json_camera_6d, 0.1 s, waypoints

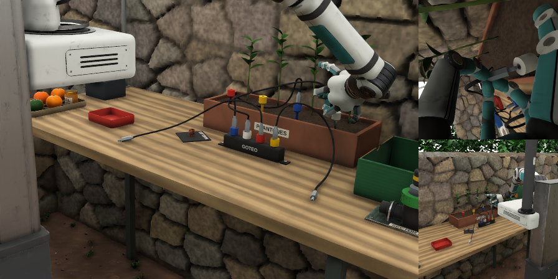R 333 -116 1318, -17 8 98, -85 49 -19, 7, tips 0 -10 133, 89 -29 145, 6 13 133, -5 8 132, -89 -29 145. Base. Camera 476, 4 -94 -33
{"arm": {"position": [0.333, -0.116, 1.318], "rotation": [0.494, 0.869, 0.015, -0.852, 0.488, -0.190], "gripper": 0.007, "thumb": [0.000, -0.010, 0.133], "index": [0.089, -0.029, 0.145], "middle": [0.006, 0.013, 0.133], "ring": [-0.005, 0.008, 0.132], "little": [-0.089, -0.029, 0.145]}, "base": [0.000, 0.000, 0.000]}

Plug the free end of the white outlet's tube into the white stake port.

{"arm": {"position": [0.327, -0.112, 1.323], "rotation": [0.490, 0.871, 0.018, -0.854, 0.485, -0.189], "gripper": 0.000, "thumb": [0.000, -0.003, 0.128], "index": [0.089, -0.029, 0.145], "middle": [0.003, 0.005, 0.128], "ring": [-0.002, 0.003, 0.128], "little": [-0.089, -0.029, 0.146]}, "base": [0.000, 0.000, 0.000]}
